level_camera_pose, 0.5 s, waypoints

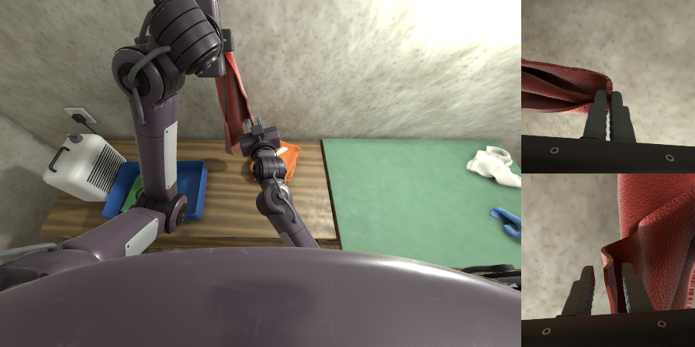R -24 453 446, -22 17 96, -97 11 -24, 28. L -92 223 455, 0 45 89, 0 -89 45, 3. Base. Head 0 60. Camera 779, 0 87 50, 100 0 0
R494613361478517596403511476028 L477556364500545589500411545003 B500500500 E500500

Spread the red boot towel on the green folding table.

R494613362478517596404511476000 L477556364500545589500411545000
